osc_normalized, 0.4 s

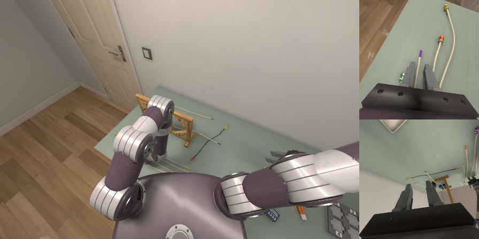R 236 -448 206, 52 39 -76, -61 79 -1, 36. L 312 236 20, 24 60 -76, 93 -37 1, 24. Base. Head 0 54. Camera 14 -2 822, 59 0 -81, 0 -100 0

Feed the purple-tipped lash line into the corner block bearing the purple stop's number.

[0.000, 0.000, 0.000, 0.000, 0.000, 0.000, 0.24, -0.002, 0.000, -0.026, 0.000, 0.000, 0.000, 0.49, 0.000, 0.000, 0.000, 0.000, 0.000]
